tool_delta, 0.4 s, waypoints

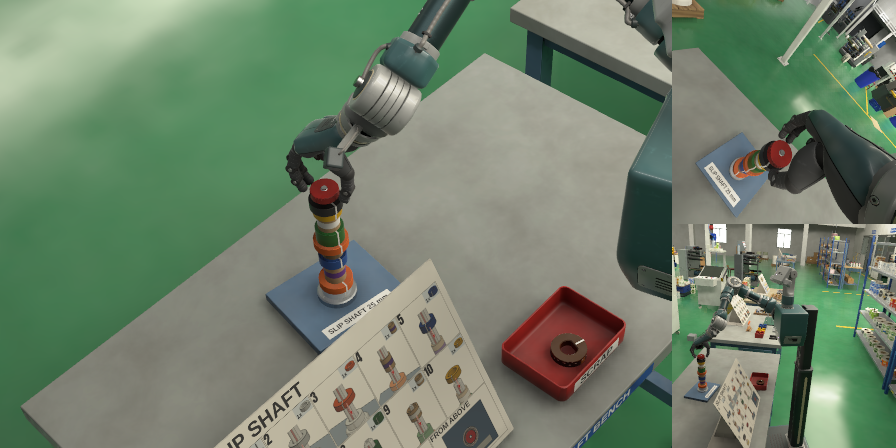R -111 1139 1134, 0 100 0, -85 0 53, 50, tips 15 14 124, 24 79 125, 7 79 125, -10 40 66, -21 39 60. Base. Camera 1396, -6 73 68, 100 8 0

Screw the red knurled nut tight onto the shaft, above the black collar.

R501501501500500500499t500500500i500501500m500500500r500500500l501500500 B500500500
